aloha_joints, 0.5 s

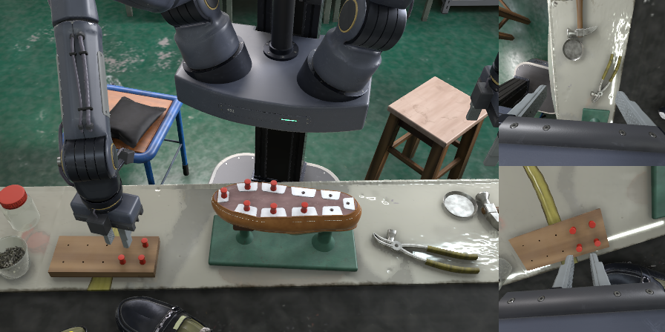R joints 4 53 6 81 -33 51 21, 555 -201 104, 0 0 -100, 0 100 0, 25. L joints 23 -2 -15 116 -20 56 -107, 277 432 256, 0 0 -100, 98 19 0, 110. Torso joints 478. Base. Camera 1009 159 886, -66 -15 -74, -23 97 0
[0.393, -0.041, -0.263, 2.021, -0.348, 0.970, -1.865, 1.00, 0.074, 0.917, 0.108, 1.414, -0.568, 0.898, 0.369, 0.23, 0.478, 0.000, 0.000, 0.000]

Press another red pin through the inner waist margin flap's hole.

[0.392, -0.043, -0.262, 2.020, -0.349, 0.973, -1.865, 1.00, 0.112, 0.995, 0.108, 1.393, -0.611, 0.834, 0.379, 0.23, 0.477, 0.000, 0.000, 0.000]
